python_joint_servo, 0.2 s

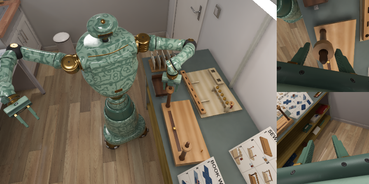R joints 63 126 -58 115 -42 49 -65, 364 -495 393, 77 36 -53, 42 -91 0, 46. L joints 83 67 -66 126 -133 129 153, 370 292 246, 1 0 -100, 64 77 0, 64. Torso joints 378. Base. Camera 995 -154 1173, -58 21 -79, 39 92 -4
right.servo_j([1.104, 2.204, -1.011, 2.003, -0.733, 0.849, -1.128])
right.gripper.move(0.046)
left.servo_j([1.445, 1.164, -1.153, 2.207, -2.323, 2.248, 2.677])
left.gripper.move(0.064)
torso.move(0.378)
base.move(0.000, 0.000, 0.000)

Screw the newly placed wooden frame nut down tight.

left.servo_j([1.440, 1.162, -1.149, 2.207, -2.326, 2.251, 2.708])
